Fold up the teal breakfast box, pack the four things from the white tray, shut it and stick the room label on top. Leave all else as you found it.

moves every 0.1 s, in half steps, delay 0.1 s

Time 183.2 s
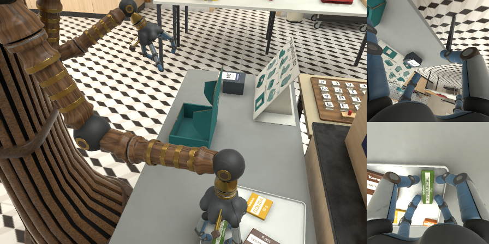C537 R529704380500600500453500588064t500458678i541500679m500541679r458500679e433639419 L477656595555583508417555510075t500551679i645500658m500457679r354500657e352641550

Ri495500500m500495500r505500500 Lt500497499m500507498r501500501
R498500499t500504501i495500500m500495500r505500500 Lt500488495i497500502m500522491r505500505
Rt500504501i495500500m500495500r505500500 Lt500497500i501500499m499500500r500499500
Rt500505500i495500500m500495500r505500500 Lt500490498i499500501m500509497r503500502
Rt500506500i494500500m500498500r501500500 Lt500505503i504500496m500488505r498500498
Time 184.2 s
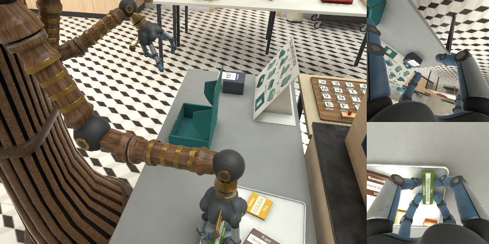C537 R529704379500600500453500588043t500468678i531503678m502531678r469497678e433639419 L477656595555583508417555510061t500541679i644500659m500460679r355500658e352641550

R499490502i487495495m496489496r511506496 Li501500499
R498484499
R498474499i487494494m495489495r511507495
R495456505500508500500
R489438516502516501500i487493494m494489495r511507495
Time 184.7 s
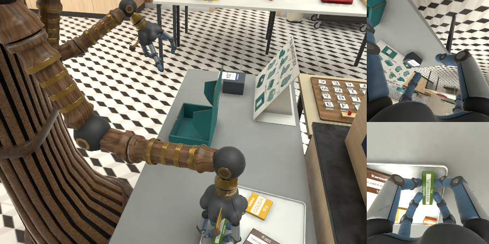C537 R529699380500600500454500589042t500468678i531503678m503530678r470497677e433639419 L477656595555583508417555510061t500541679i646500657m500460679r354500658e352641550

R474434543502522499500
R459440568503526497500i487492494r511508495
R447452587503526497500
R441462596503526497500i487491494m493489495r511509495
R440474600503526497500
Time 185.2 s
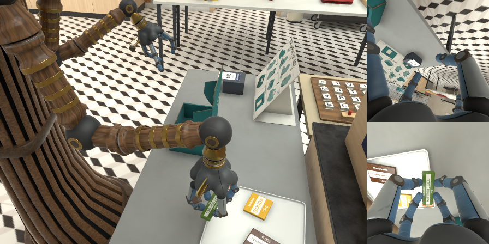C537 R520684396504600501475500597042t500468678i531502678m503530678r470497677e419644424 L477656595555583508417555510061t500541679i646500657m500460679r354500658e352641550

R439484602505526497500i487490494r511510495
R439490602505526497500
R439494602505524497500
R437498601507524498500m491489495r511510495
R437498603507526498500
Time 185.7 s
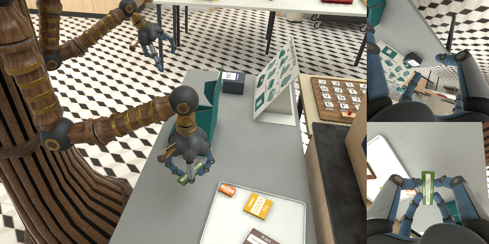C537 R504680424509600501499499600042t500468678i531502678m503530678r470498677e398647425 L477656595555583508417555510061t500541679i646500657m500460679r354500658e352641550

R437498603507526498500
R439498604505526497500
R441498602505526497500
R447498604507526498500
R462498610507526498500
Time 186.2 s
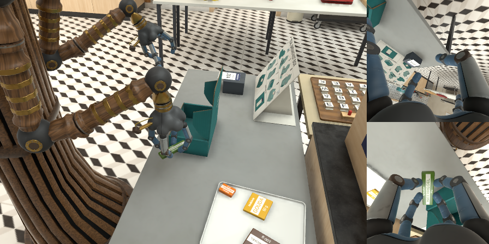C537 R488679453513599502525494597042t500468678i531502678m503530678r470498677e385646424 L477656595555583507417555510061t500541679i646500657m500460679r354500658e352641550

R480498613507526498500t501507497m490489495
R500500616509524498500
R517500614508524500500
R525498613508526500500
R525498613508524500500
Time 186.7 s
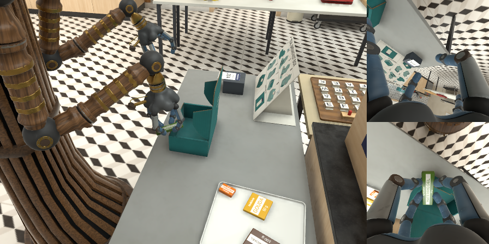C537 R487679485515599504548489587042t500468678i531502678m502530678r470498678e396647430 L477656595555583508417555510061t500541679i646500657m500460679r354500658e353641550

R528498611508524502500
R538496606510526503500
R561494587511528507500
R585496562511530511500
R596512528512532516500
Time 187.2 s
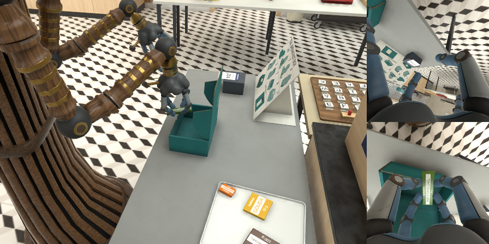C537 R499679513512599506570487570042t500468678i531502678m502530678r470498678e421642443 L477656596555583508417555510061t500541679i646500657m500460679r354500658e352641550

R589534501512530518500
R556548490509524513500
R523552492507516506500
R505532495504508501500
hold
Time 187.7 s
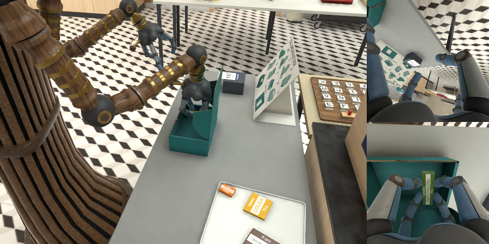C537 R515690515502599511585492552042t500468678i531502678m502530678r470498678e430638446 L477656595555583507417555510061t500541679i646500657m500460679r354500658e352641550

R501500496
R499500496
hold
hold
R499498496
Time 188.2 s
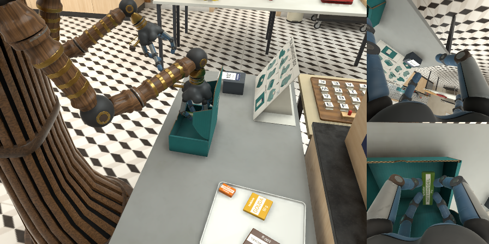C537 R515691514503599511585492552042t500468678i531502678m502530678r470498678e430639446 L477656596555583507417555510061t500541679i646500657m500460679r354500658e352641550

hold
L499498498
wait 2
Rt501507497m490489495
R497508497t501507497
R497526497t501507497
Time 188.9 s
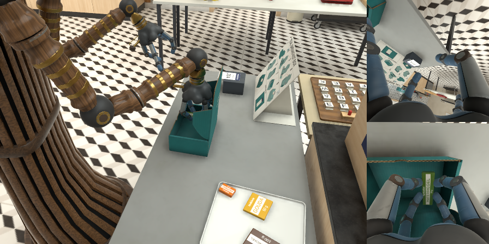C537 R515691514503599511585491552042t500468678i531502678m502530678r470498678e430639445 L477656595555583507417555510061t500541679i646500657m500460679r354500658e352641550

R499538498t501507497
R501542498t501507497
R499538498t501507497
R497530497t501507497
R497516497t501507497
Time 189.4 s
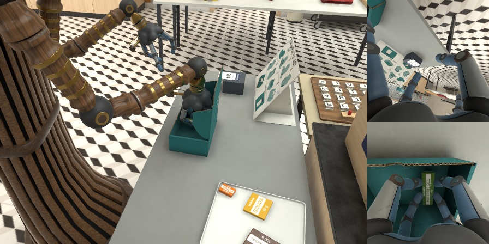C537 R515701514503599511585492552042t500468678i531502678m502530678r470498678e429639445 L477656595555583507417555510061t500541679i646500657m500460679r354500658e352641550

R499506498t501507497
Rt501507497
Rt501507497
Rt501507497
Rt501507497
Rt501506498i490493496m493492497r509507497
Rt500502499i497497499m497497499r503503499
Rt500499500i501500500m500501500r499500500
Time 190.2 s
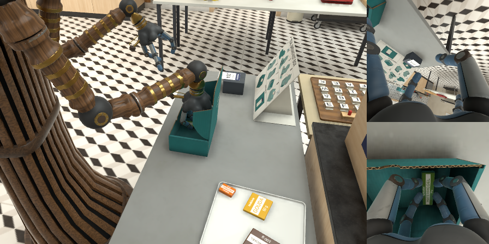C537 R515703514503599511585492552043t500468678i531502678m502530678r469498678e429639445 L477656595555583507417555510061t500541679i646500657m500460679r354500658e352641550

Rt500499500i501500500m500501500
Rt500498500i502499500m499502500r498501500
Rt500497500i502499500m499502500r497501500
Rm499502500
Ri502499499m499502499
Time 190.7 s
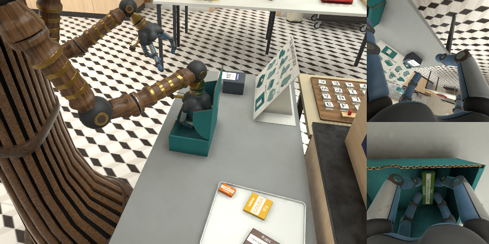C537 R515703514503599511585492552049t500465678i534503678m503533678r466497678e429639445 L477656595555583507417555510061t500541679i646500657m500460679r354500658e352641550

Ri502499500m499503500r498501500
Ri502498500m499503500r498502500
Rt500499501i502498501m498503501r497502501
R498494499
R498484499m499502501
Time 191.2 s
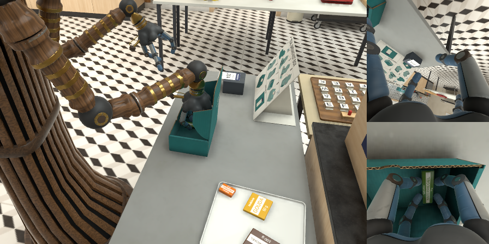C537 R515703514503599511585492552053t500463679i536500678m501536678r464499678e429639445 L477656595555583507417555510061t500541679i646500657m500460679r354500658e352641550

R499464498i501500500
R497442497
R499420498
R499414498
R498444499
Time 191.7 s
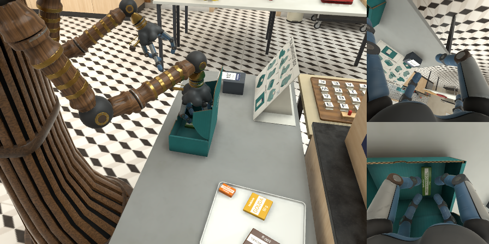C537 R515688514504599512585491552055t500463679i537500679m500537679r463499679e430638445 L477656595555583507417555510061t500541679i646500657m500460679r354500658e352641550

hold
hold
hold
R471478500498496493500t500497500i502500500m500503500r497501500
R440460500493490486500t500492500i508500500m500508500r492501500
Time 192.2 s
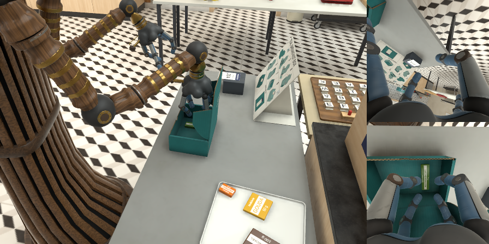C537 R515683514504599511585491552055t500463679i537500679m500537679r463499679e429639445 L478656596555583507417555510061t500541679i646500657m500460679r354500658e352641550

R410472488491490481500t500486500i513500500m500513500r487500500
R395494467492492483500t500483500i517500500m500517500r483500500
R409504430493492488500t500482500i519500500m500518500r481500500
R437504398495492495500t500486500i516500500m500516500r484500500
R456502380496494499500
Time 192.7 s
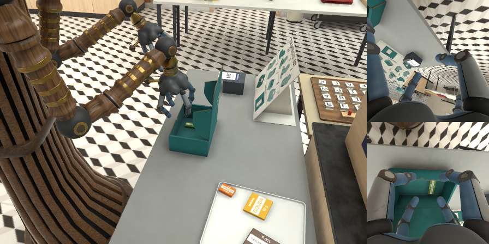C537 R492679504517598506578483560097t500441679i557500679m500557679r443500679e404646434 L477656596556583507417555510061t500541679i646500657m500460679r354500658e352641550

R466502375496496501500
R470500374496496501500
R476500375496494501500
R495500374495494503500
R521502375495494503500
